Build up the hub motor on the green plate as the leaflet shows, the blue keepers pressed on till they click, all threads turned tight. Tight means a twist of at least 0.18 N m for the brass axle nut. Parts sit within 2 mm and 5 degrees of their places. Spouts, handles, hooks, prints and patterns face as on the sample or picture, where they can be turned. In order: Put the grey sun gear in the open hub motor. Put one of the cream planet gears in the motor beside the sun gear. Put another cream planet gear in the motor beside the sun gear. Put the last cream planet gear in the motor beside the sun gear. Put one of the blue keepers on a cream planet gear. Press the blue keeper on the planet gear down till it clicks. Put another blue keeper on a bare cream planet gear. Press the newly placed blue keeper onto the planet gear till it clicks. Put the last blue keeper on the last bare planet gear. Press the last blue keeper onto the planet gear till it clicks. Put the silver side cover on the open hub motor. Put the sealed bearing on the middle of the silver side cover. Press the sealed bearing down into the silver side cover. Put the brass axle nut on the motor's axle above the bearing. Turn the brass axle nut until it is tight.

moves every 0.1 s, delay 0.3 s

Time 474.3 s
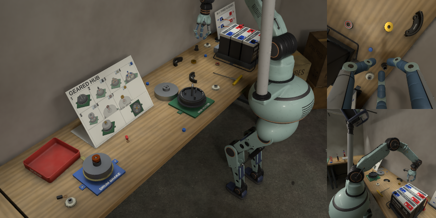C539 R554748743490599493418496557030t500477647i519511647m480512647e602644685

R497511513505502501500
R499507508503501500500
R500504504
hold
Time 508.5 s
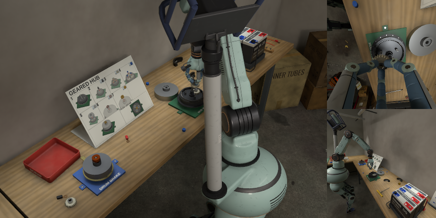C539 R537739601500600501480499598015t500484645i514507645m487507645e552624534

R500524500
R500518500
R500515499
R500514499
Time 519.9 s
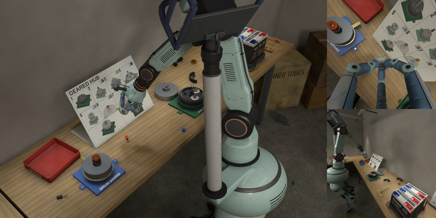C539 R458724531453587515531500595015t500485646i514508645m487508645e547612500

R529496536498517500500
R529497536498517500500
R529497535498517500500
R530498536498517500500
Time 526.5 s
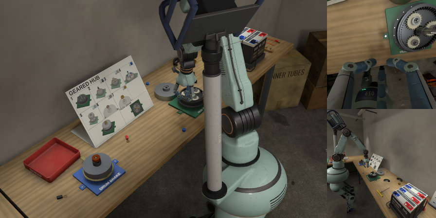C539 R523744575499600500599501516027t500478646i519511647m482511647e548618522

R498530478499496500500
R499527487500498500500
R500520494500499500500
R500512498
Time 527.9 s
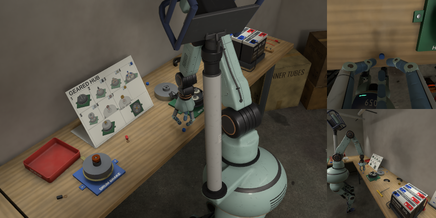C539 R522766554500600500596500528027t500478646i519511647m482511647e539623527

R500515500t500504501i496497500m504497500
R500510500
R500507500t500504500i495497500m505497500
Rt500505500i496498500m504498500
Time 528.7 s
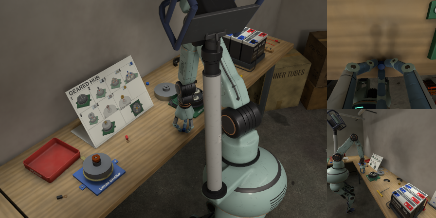C539 R522778554500600500596500528017t500483647i514508647m486508647e533632536

Ri488493493m512493493
R500499500m511494494
R500494500
R500488500
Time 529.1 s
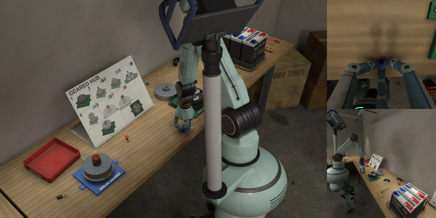C539 R522778554500600500596500528013t500485646i513507646m488507646e533632536

R501480503500501500500
R503473509500502500500
R506468517500504500500
R509467525500507500500
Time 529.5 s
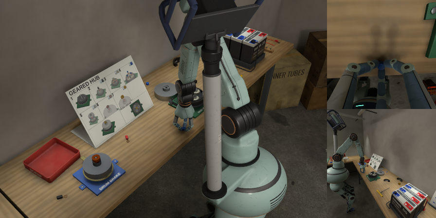C539 R522775554500600500596500528013t500485646i513507646m488507646e535630534

R511468531500508500500
R512471535500508499500
R513474537500508499500
R513477539500508500500
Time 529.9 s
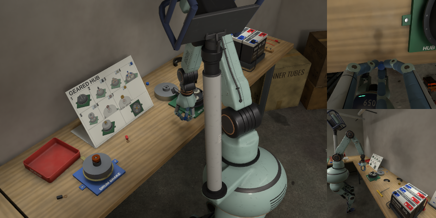C539 R524762561499600500598501522013t500485646i513507646m488507646e543622527

R514479540500508500500
R514482540500508499500
R513487539500507499500
R512492535501505500500
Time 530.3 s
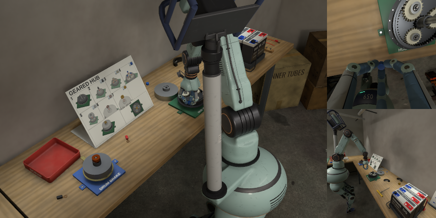C539 R529750577499600500600501510013t500485646i513507646m488507646e548620527

R510499529501504500500
R508504521500503500500
R504507512500502500500
R502508505
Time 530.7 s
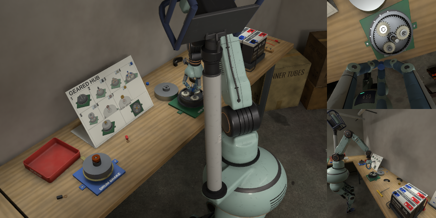C539 R534744592500600499600500500013t500485646i513507646m488507646e551623533

hold
hold
R500500499501500500500
hold
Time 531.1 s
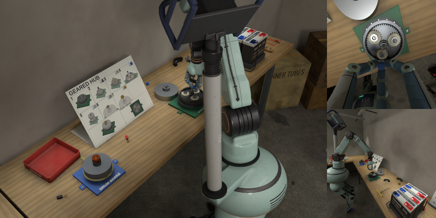C539 R537746600500600499600500496013t500485646i513507646m488507646e551626538

hold
R500505501
R500510501
R500516501
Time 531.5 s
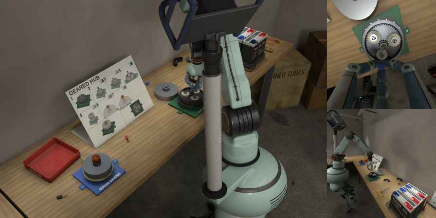C539 R537747600500600500600500496013t500485646i513507646m488507646e551626538

R501519500t500510495i489492493m510494494
R501517500500500499500
R500512500
R500508500
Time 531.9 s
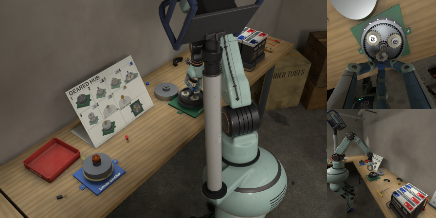C539 R537750601500600500600500496013t500485646i513507646m488507646e550628540

R500506500
R500505500
R500504500
R500502500
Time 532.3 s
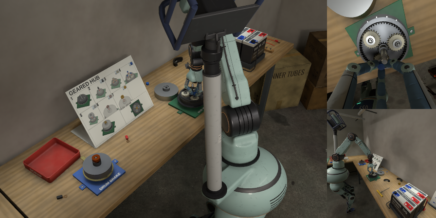C539 R537756601501600500600499496013t500485646i513506646m488507645e549631543

hold
hold
R500500500500499500500t500505497i494497497m505497497
Rt500499500i499500500m501500500
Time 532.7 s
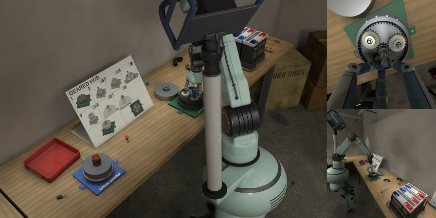C539 R537758601500600500600500496013t500485646i513506645m488507645e549632544

Rt500498500i502501500m498501500
R500500500500501500500t500496500i504502500m497502500
Rm497502500
hold
Rt500498500i502501500m497502500
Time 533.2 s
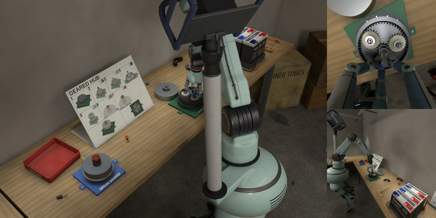C539 R537758601500600500600500497016t500483646i514507646m487508646e549632544

Rt500498501i502502501
Rm497501501
R500497500m498501501
R500494500i501501500
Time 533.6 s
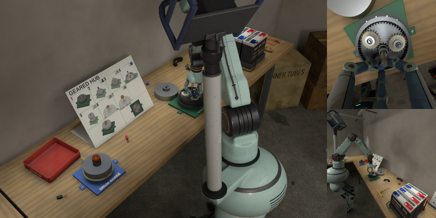C539 R537758601500600500600500496022t500480646i517509646m484509646e549632544

R499492500
R499491499t500505500i496498500m504498500
R499493499
R500496499t500505500m505497500
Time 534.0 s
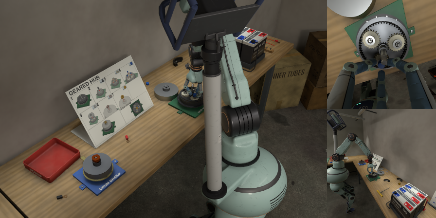C539 R537757601500600500600500496027t500478647i519511646m481511647e549631544

Rt500505500i496497500m505497500
Rt500505500i496497500m505497500
Rt500505500i496497500m505497500
R500501500t500505500i495498500m505497500
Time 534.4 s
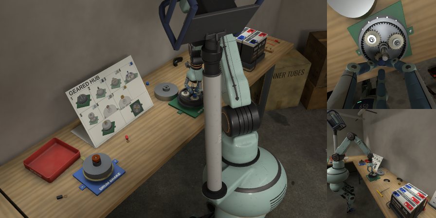C539 R537754600500600500600500496018t500484647i515509647m485508647e550630542

R500502500t500505500i495498500m505497500
R500503500t500505500i495498500m505497500
R500505500t500505500i495497500m505497500
R500506500t500501499i498499499m502499499
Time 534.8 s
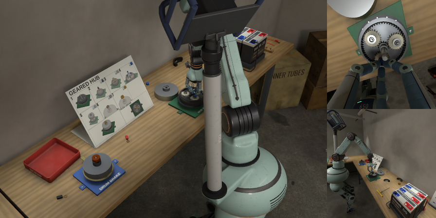C539 R537754600500600500600500496005t500490647i510506647m491505647e550630542

R500507499t500504498i495497497m507496496
R499509499t500504497
R499510500499500500500t500508495i490494494m512493492
R499512500t500509495i490494494m513492492
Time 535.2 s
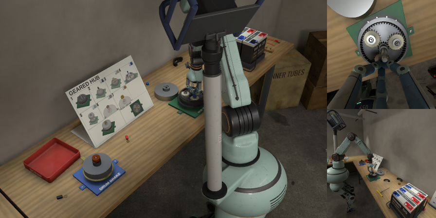C539 R537755600500600500600500496000t500492647i507504647m493504648e550630542

Rt500510495i489494494m514492491
Rt500506497i494497497m509494495
hold
hold
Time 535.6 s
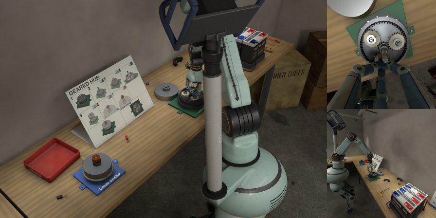C539 R537756600500600500600500496000t500493646i505503645m493505647e549631543

R500505500t500506498
R500497500i495497498
R500484501500500500500t500501499i499499499m504497497
R499469501502500500500t500491500i507503500m495503499
R497462502508499501500t500486500i512507501m488506500
R494462504513499501500t500487500i512507501m488507500
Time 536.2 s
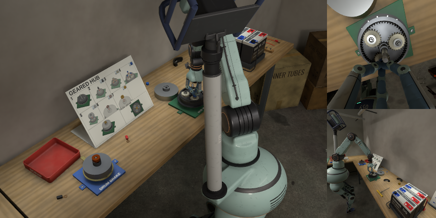C539 R537756600500600500600499496000t500493646i506504645m493505647e549630542

R492469506515498502500i508505501m491505501
R492477508517498503500t500497500
R492483509517498503500
R490486509517497504500
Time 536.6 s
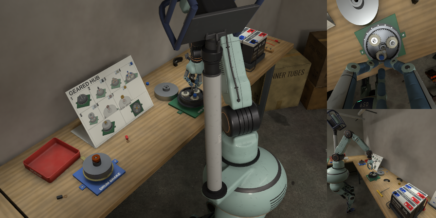C539 R536740602499599511600501497020t500481646i515509646m485509646e552622531

R489488510516497504500
R488491511515497504500
R488496512512496503500
R488498512509496502500
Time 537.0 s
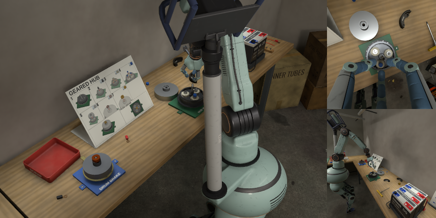C539 R531732606493593535600507502028t500478646i519511647m481511647e553617521

R490500510505497502500
R493501507
R497501504
hold
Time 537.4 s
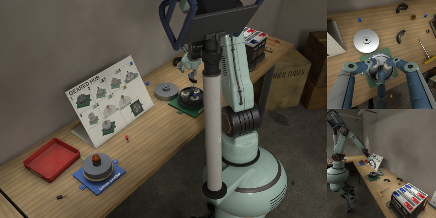C539 R526729611486585551599511509028t500478646i519511647m481511647e553616520

hold
hold
B501498500
B502496500
B502493500
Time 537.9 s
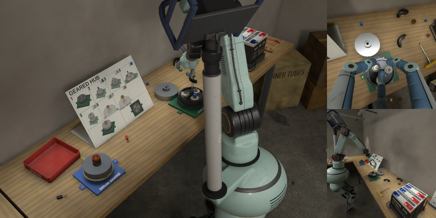C539 R524729613484584552599513510028t500478646i519511647m481511647e552617521

B503490500
R500500500 B505487500
B506484500
B507482500
